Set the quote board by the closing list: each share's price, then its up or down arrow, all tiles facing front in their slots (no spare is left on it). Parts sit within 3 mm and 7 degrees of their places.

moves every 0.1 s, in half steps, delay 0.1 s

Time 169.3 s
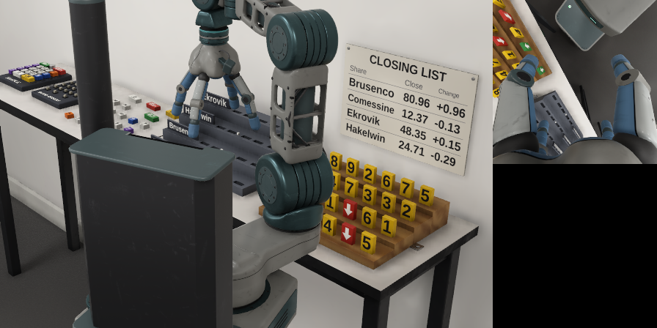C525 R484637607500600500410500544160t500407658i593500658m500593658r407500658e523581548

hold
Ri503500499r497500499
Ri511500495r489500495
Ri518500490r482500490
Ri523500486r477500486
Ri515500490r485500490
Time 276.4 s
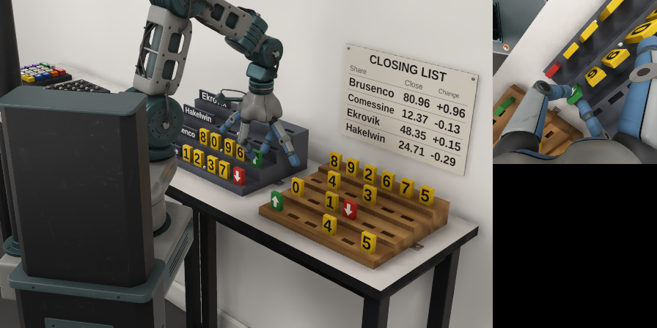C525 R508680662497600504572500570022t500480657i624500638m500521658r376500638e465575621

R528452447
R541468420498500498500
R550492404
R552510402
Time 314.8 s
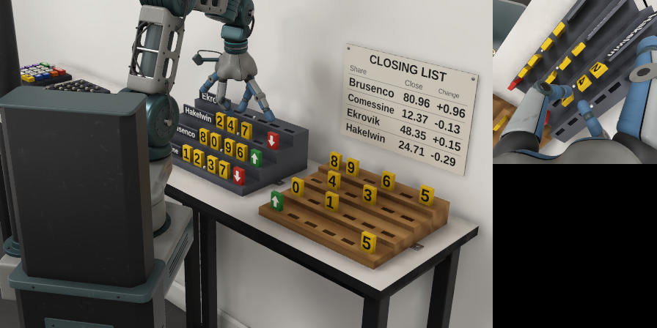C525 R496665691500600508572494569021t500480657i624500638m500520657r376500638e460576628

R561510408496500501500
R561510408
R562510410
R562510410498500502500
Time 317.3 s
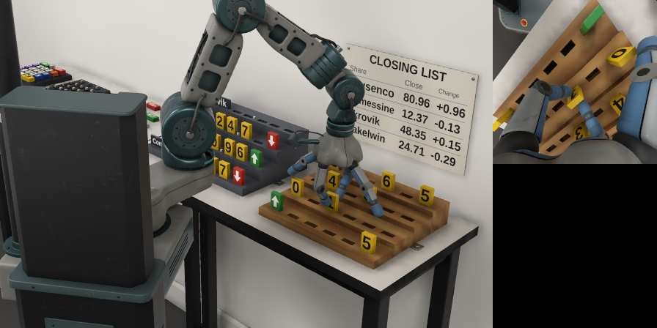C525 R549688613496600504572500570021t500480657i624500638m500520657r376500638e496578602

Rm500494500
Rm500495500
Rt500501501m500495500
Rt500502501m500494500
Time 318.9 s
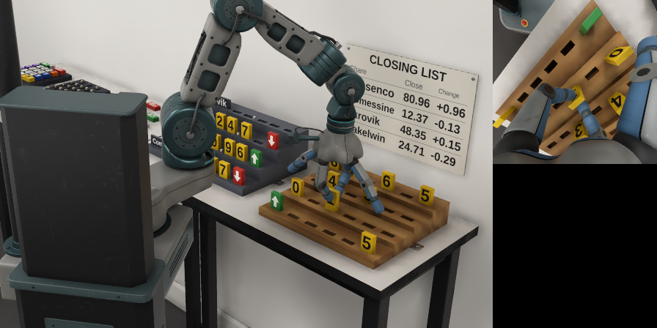C525 R549685613496600504572500570008t500488655i624500638m500515659r376500638e494577602

R469442557
R456448578
R449454590
R447458592
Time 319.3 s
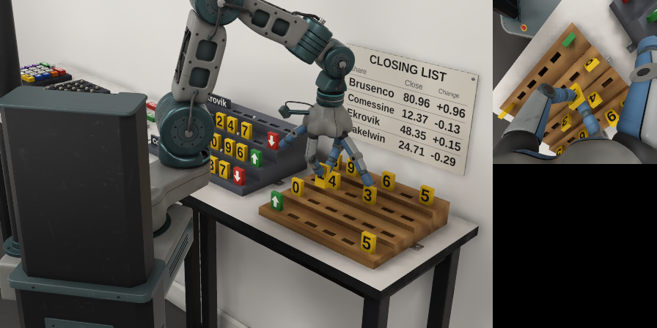C525 R543673624497600504572500570008t500488655i624500638m500515659r376500638e484574605

R445462595
R447464594
R447464594
R447464594
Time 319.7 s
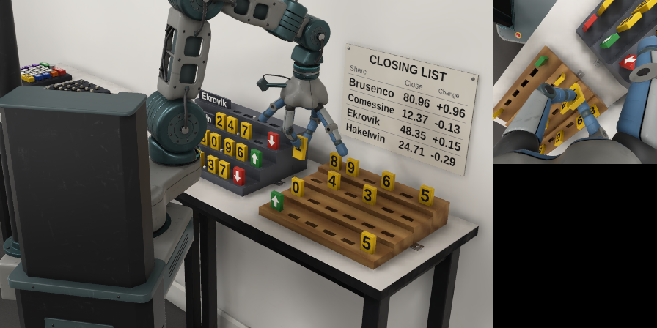C525 R531664644497600504572500570008t500488655i624500638m500515659r376500638e474574610

R447464594
R447466594
R445474595
R447490592
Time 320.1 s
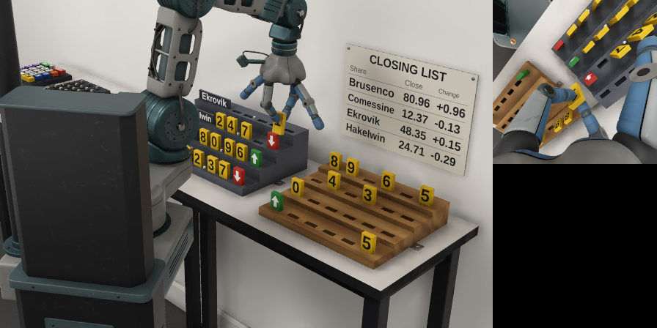C525 R520657664497600503572500570008t500488655i624500638m500515659r376500638e469574616

R456520578
R468546555
R484556530
R494552509
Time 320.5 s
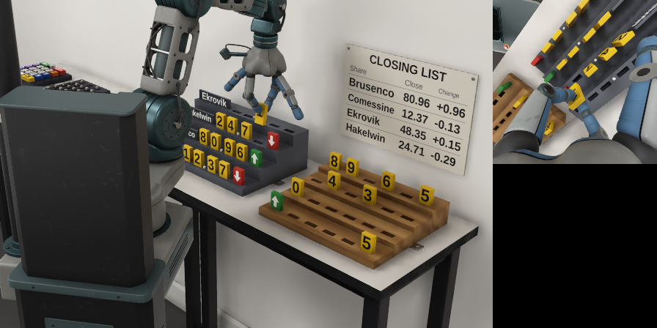C525 R510660681496600503572500570008t500488655i624500638m500515659r376500638e468576625

R500542500
R502530498
R500516500
hold
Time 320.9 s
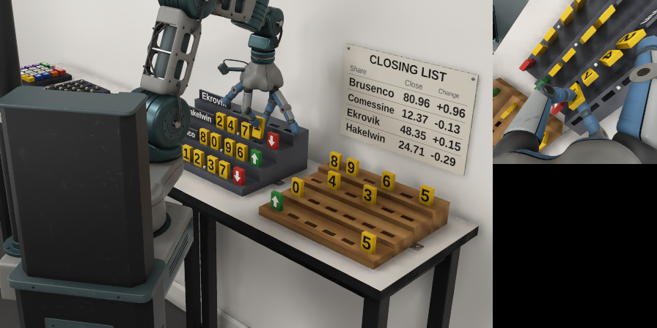C525 R510669682496600504572500570008t500488655i624500638m500515659r376500638e470578628

hold
hold
R500502498503500495500
R500504498507500493500
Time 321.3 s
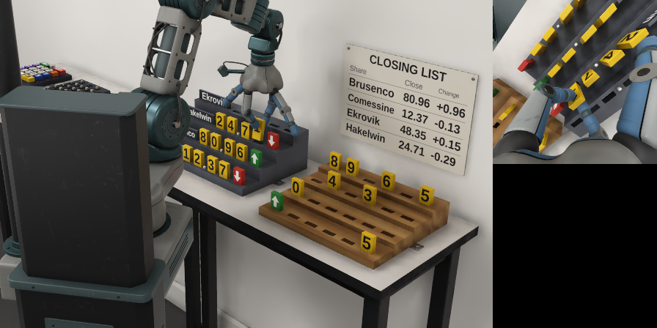C525 R510670682497600504572499570008t500488655i624500638m500515659r376500638e470578628

R497504496509500492500
R498504498510500490500
R498504498510502490500
R498504498509502492500
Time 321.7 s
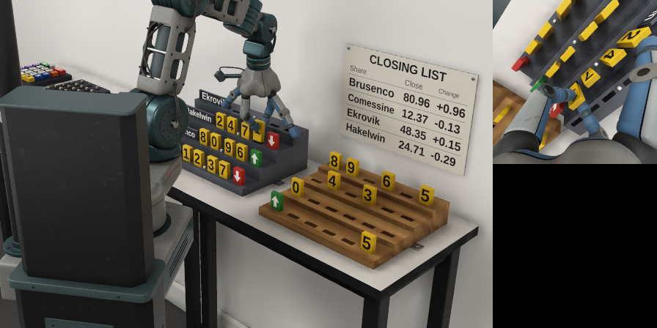C525 R509671682504599511571490569008t500488655i624500638m500515659r376500638e466576625

R500508498505500495500
R500514500
R500518500
R500518500
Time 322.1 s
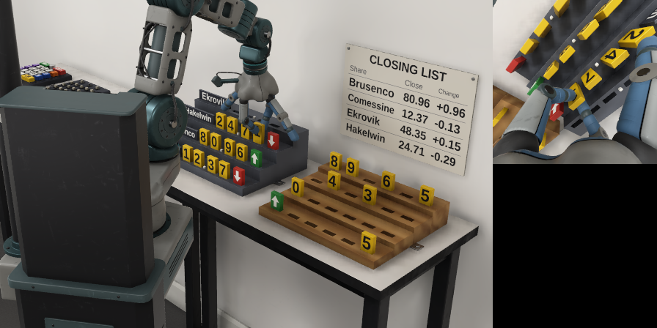C525 R509673682507599514571486569008t500488655i624500638m500515659r376500638e464575623

R500512500
hold
hold
hold
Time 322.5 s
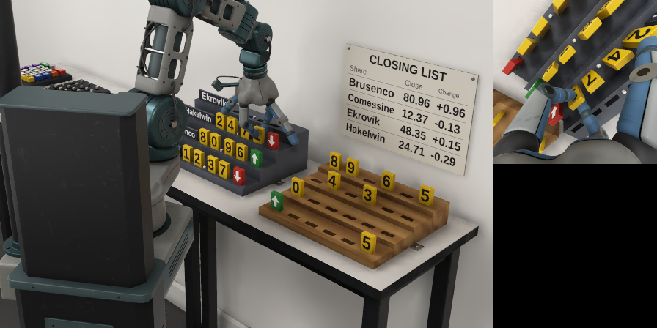C525 R509675682507599514571486569008t500488655i624500638m500515659r376500638e465576624

Rt500499501m500498499
R500502500t500501500m500499500
Rt500498500m500502500
Rt500496500m500504500
Rt500495500m500505500
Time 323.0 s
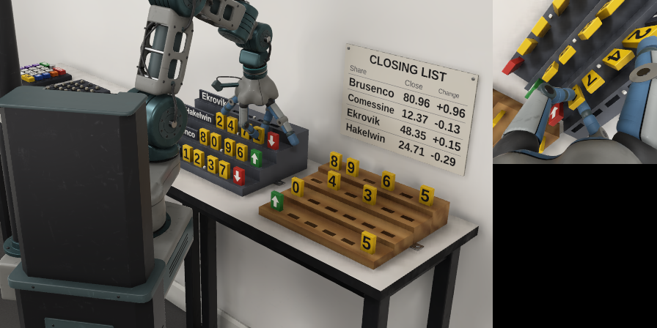C525 R509676682507599514571486569010t500488656i624500638m500516659r376500638e465576624

Rm500505500
Rt500498501m500503499
R500498500t500498501m500501498
R500486500m500499499
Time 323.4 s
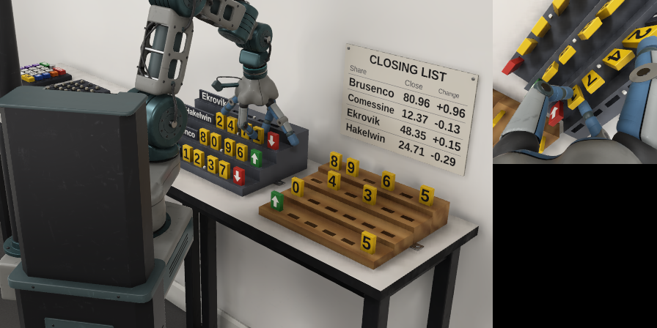C525 R509676682507599514571486569020t500483656i624500638m500521659r376500638e465576624

R504474497t500498501
R513464485498500500500m500499500
R527462470
R547474450496500503500
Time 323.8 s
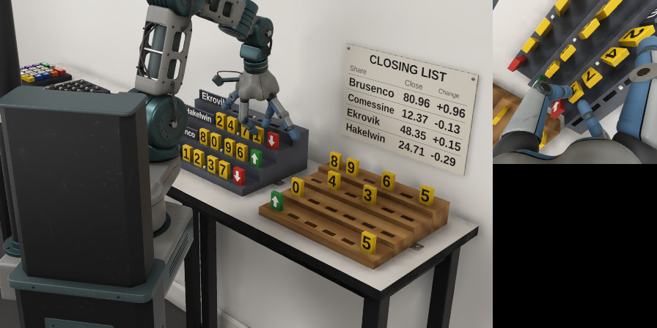C525 R510671681506599514571486569021t500481657i624500638m500520658r376500638e464575622

R564488432495500503500
R573502424493500504500
R572510422493500504500
R572516422493500504500
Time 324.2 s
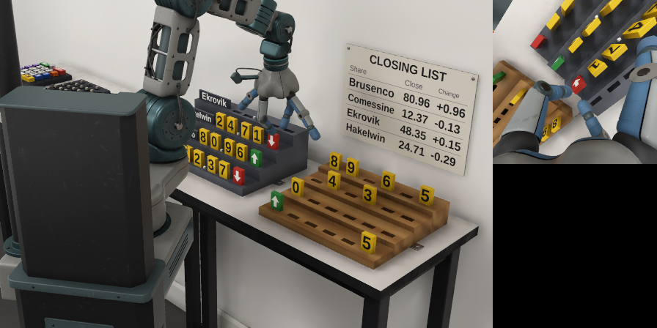C525 R523668668505599510571490569021t500480657i624500638m500520658r376500638e469574618

R572516422493500504500
R572516422495502503500
R570518423494502501500
R571520425492500502500
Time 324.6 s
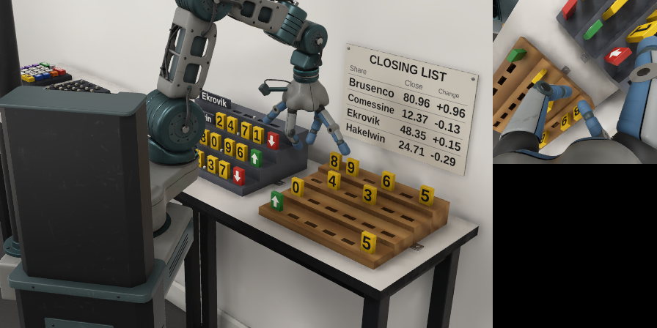C525 R538671651502600505572495570021t500480657i624500638m500520658r376500638e480576614

R566524430492500502500
R552532443
R537536460496500501500
R518536480
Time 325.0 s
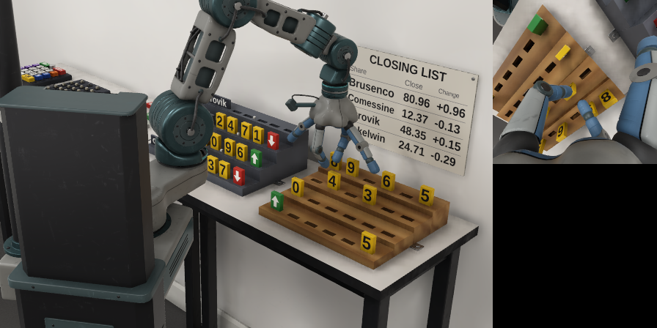C525 R552676636500600501572499569021t500480657i624500638m500520658r376500638e492578612

R505534495
R498528500
R498520502
hold
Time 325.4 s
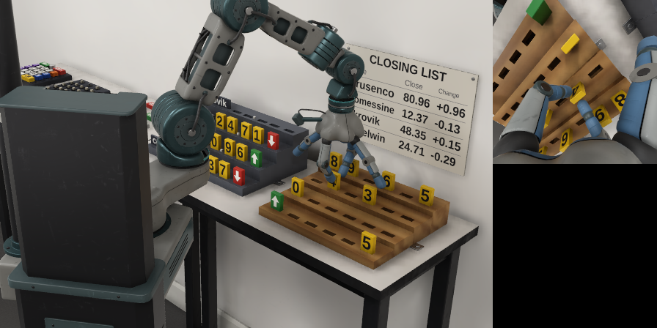C525 R554684634500600500572500570021t500480657i624500638m500520658r376500638e497580612

R500502500
hold
hold
R500500500t500506500m500494500
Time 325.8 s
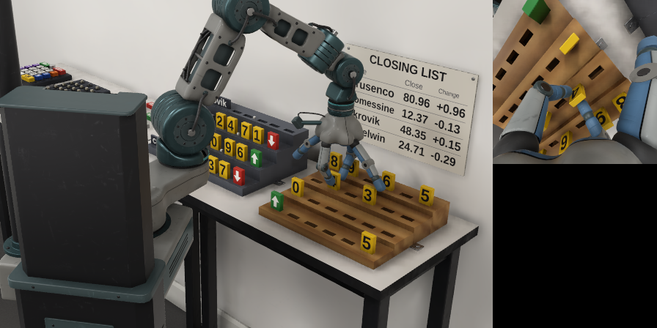C525 R554685634500600500572500570021t500480657i624500638m500520658r376500638e497581612

hold
Rm500494500
Rt500502500m500495499
Rm500495499
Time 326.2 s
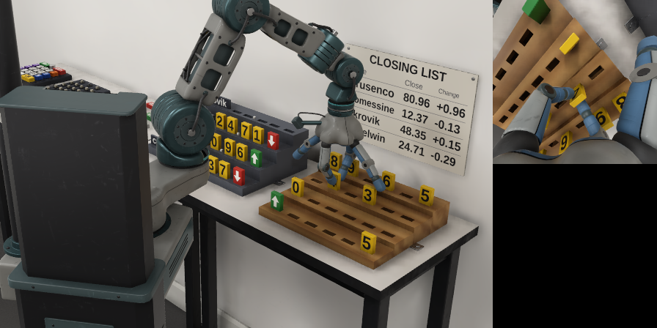C525 R554685634500600500572500570010t500486657i624500638m500515658r376500638e497581612

Rt500502500m500493499
hold
Rt500504499m500492498
Rt500505498m500492497
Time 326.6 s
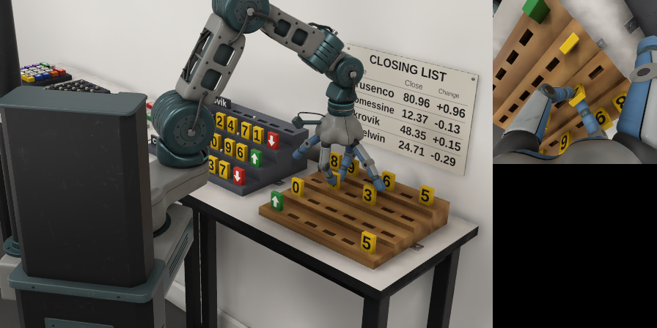C525 R554685634500600500572500570009t500485658i624500638m500512659r376500638e497581612

Rt500506497m500492495
Rt500507496m500495496
hold
hold
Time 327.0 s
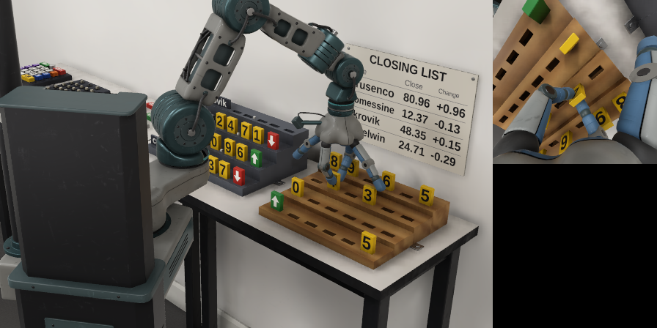C525 R554685634500600500572500570008t500486658i624500638m500513658r376500638e497581612

hold
R500486500
R498468502
R492452510e472490502
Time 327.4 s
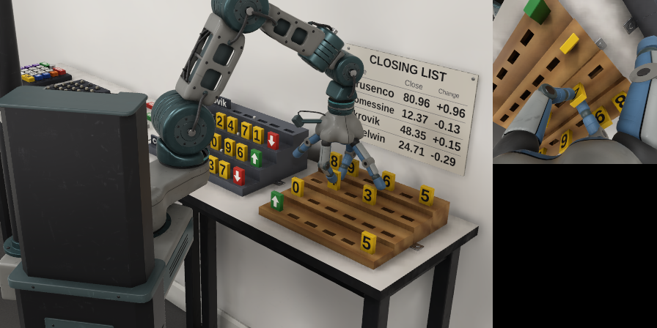C525 R554683634500600500572500570008t500487657i624500638m500514658r376500638e497580612

R482442524e465490507
R465444552
R450454575
R440466589
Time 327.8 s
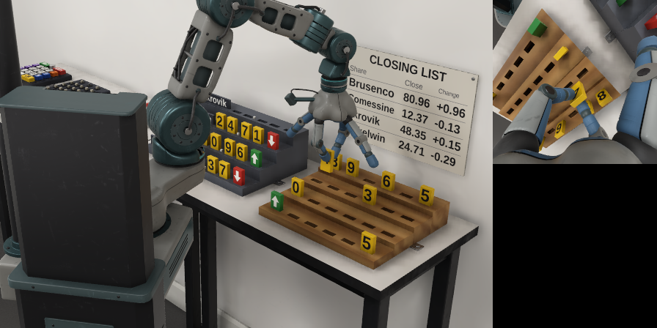C525 R549672641500600500572500570008t500487657i624500638m500514658r376500638e489578613

R437474592
R439478592
R439480592
R437480592
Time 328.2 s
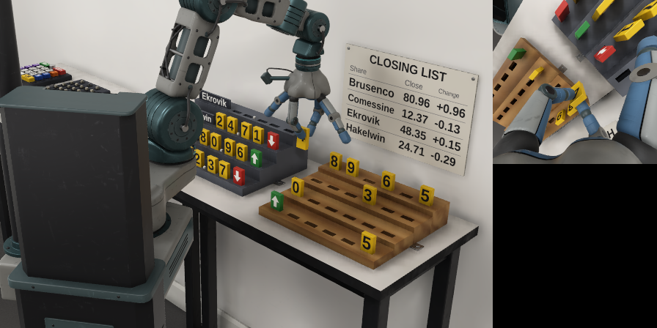C525 R535666661500600500572500569008t500487657i624500638m500514658r376500638e481577620

R437480592
R437480592
R439482592
R439480592
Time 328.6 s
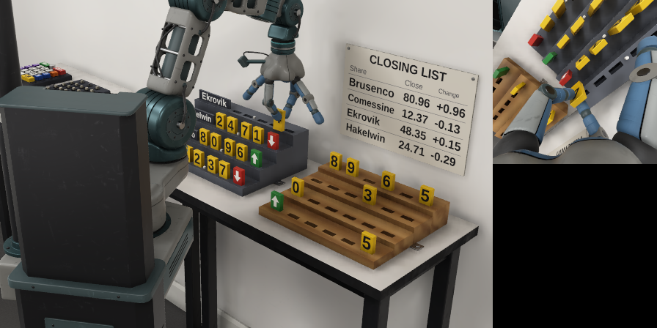C525 R522662681500600499572500570008t500487657i624500638m500514658r376500638e475579628

R437480592
R437482592
R439484592
R442488589
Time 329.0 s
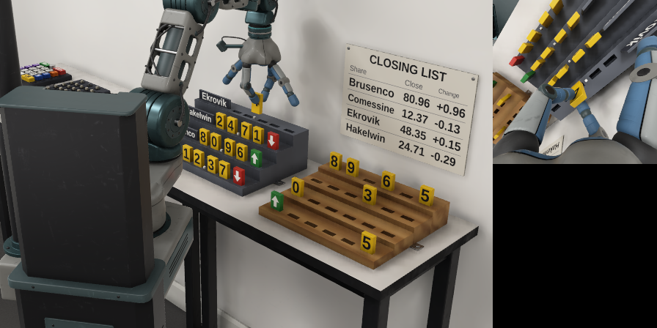C525 R508657700500600499572500570008t500487657i624500638m500514658r376500638e471583638

R447496580
R459512561
R473522540
R487526519
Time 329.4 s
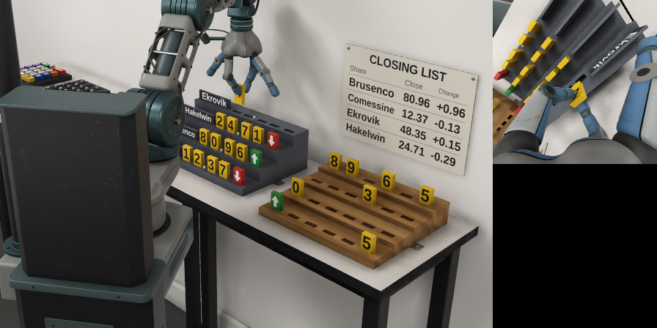C525 R498658715500600499572500570008t500487657i624500638m500514658r376500638e468590649

R497524507
R500516500
hold
hold
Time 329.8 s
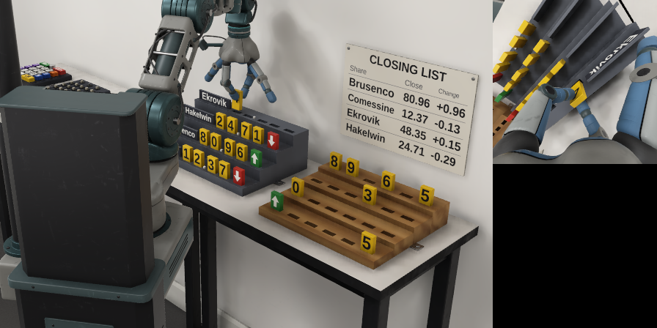C525 R497662717500600500572500570008t500487657i624500638m500514658r376500638e468591651

hold
R500506500505500497500
R500514500509500494500
R500514498507500495500
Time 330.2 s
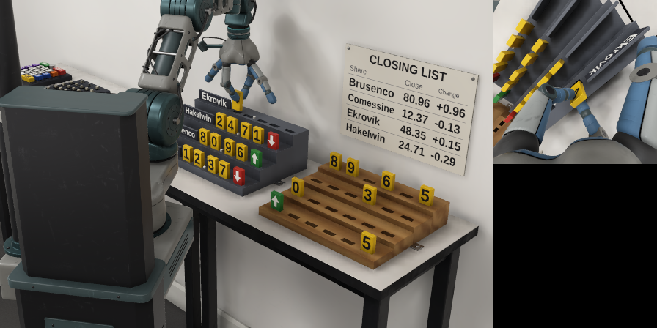C525 R497663717502600502572497570008t500487657i624500638m500514658r376500638e468591650

R500516500
R500518500
R500518500
R500510500
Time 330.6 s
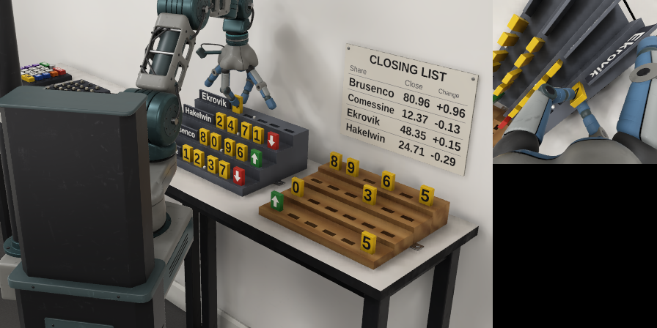C525 R497667717503600504572495570008t500487657i624500638m500514658r376500638e466589649

hold
hold
R500502500t500499500m500498499
Rm500499500
Rm500501500
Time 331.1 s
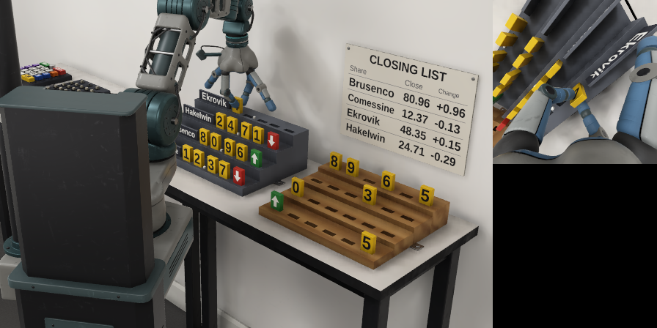C525 R497668717503600504572495569008t500487657i624500638m500514658r376500638e466589649

Rt500498500m500503500
Rt500496500m500505500
Rt500493500m500506499
Rt500496500m500504499
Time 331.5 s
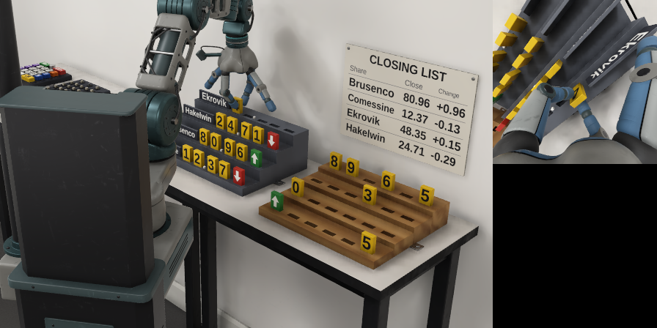C525 R497668717503600504572495569014t500484657i624500638m500517659r376500638e466589649

Rm500502499
R500498500
R502486498
R505474495
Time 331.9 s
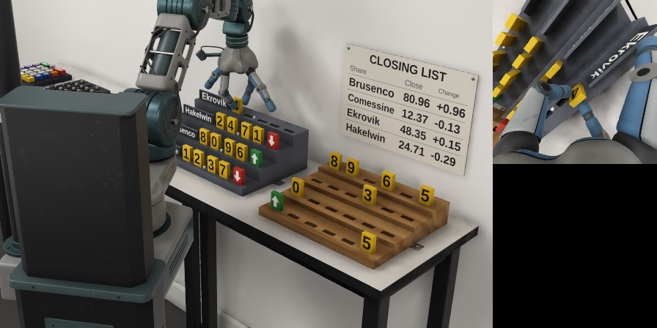C525 R497668717503600504572495569021t500480657i624500638m500520658r376500638e466589649

R520474478500500502500
R540482457503500504500
R563494436503500505500
R575504424504500507500
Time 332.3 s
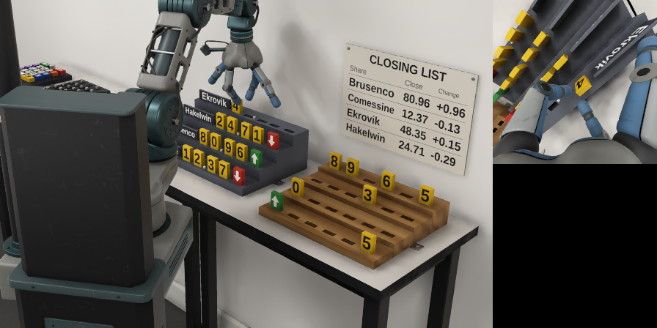C525 R501663713502600505572495569021t500480657i624500638m500520657r376500638e468587645

R580512421504500507500
R578516419504500507500
R576516420504500507500
R576516422504500507500
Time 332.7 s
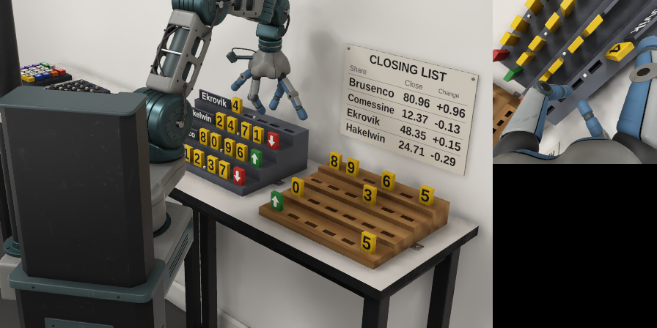C525 R517665696497600508572496569021t500480657i624500638m500520657r376500638e477583635

R578514421503500505500
R578516419503500505500
R578516419504500507500
R578516419504500507500
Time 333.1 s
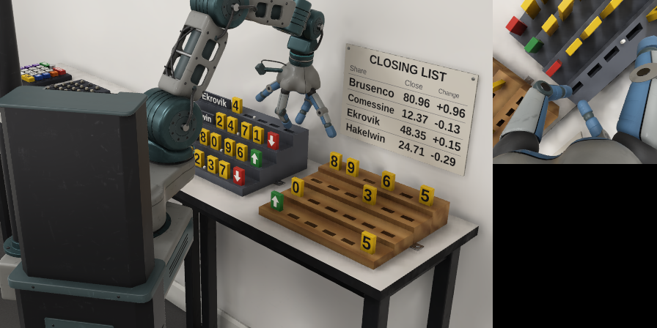C525 R533669680493599511572498570021t500480657i624500638m500520657r376500638e488582627

R578516421505500507500
R575520424505500507500
R564524434503500505500
R549526449501500504500
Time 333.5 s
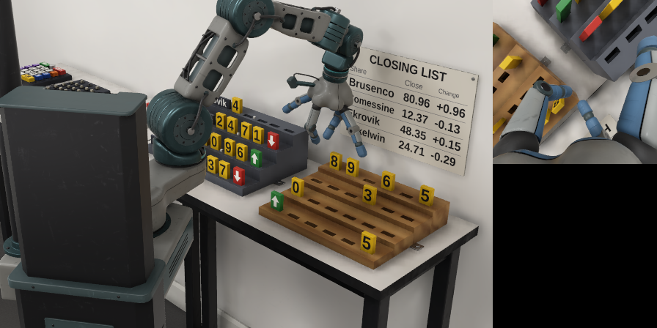C525 R550672663487598514572499570021t500480657i624500638m500520657r376500638e501585618

R525530473
R508534490
R500530500
R498522502
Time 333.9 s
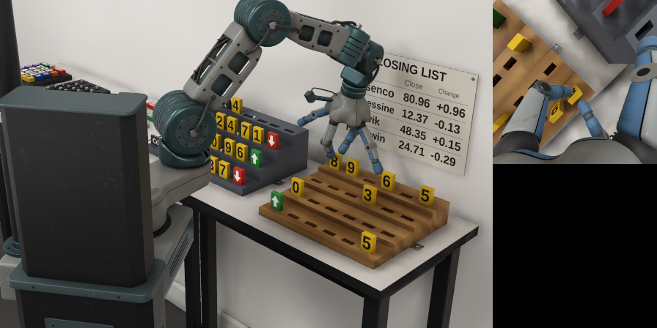C525 R557679656485598515572500570021t500480657i624500638m500520657r376500638e508588616

R500512500
hold
hold
hold
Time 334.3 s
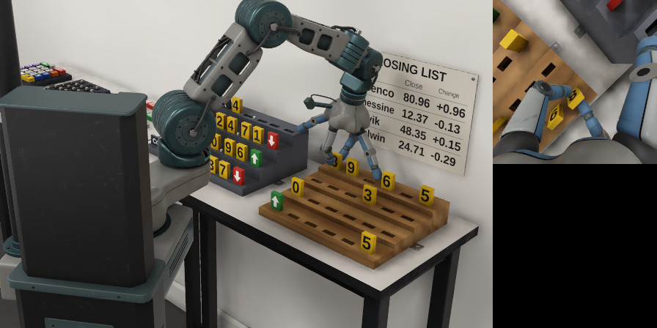C525 R557682656485598515572500570021t500480657i624500638m500520657r376500638e509589616

Rt500506500m500494500
hold
Rm500494500
Rm500495500
Rm500496500
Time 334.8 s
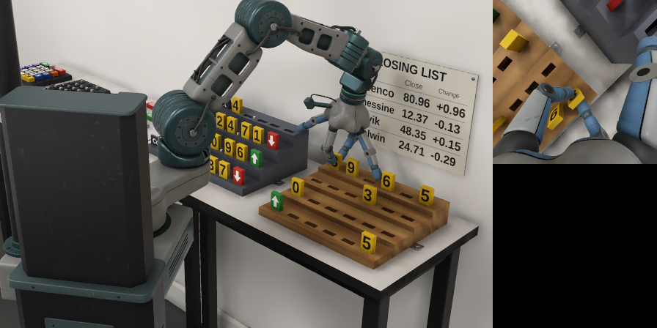C525 R557682656486598515572500570011t500485657i624500638m500515658r376500638e509589616

Rt500502500m500494499
Rm500493499
Rt500504500m500493498
Rt500505499m500492497
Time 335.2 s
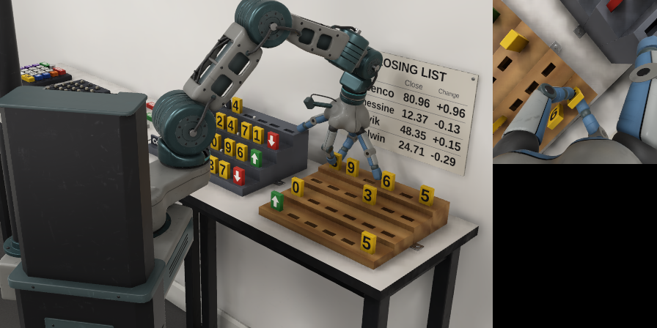C525 R557682656486598515572500570009t500485658i624500638m500513659r376500638e509589616

Rm500491496
Rt500506497m500492496
hold
R500498500
R500486500
